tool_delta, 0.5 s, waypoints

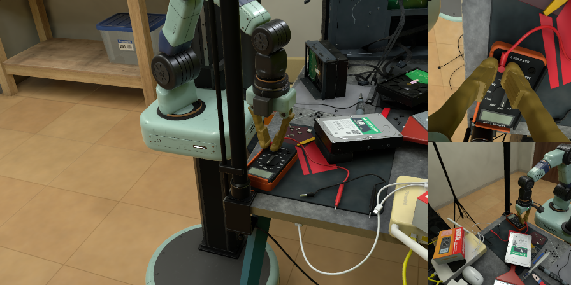R 76 496 789, -1 100 4, 85 3 -53, 7. Camera 541, -4 53 85, 100 8 0

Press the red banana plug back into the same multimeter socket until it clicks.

R500500508500500500493
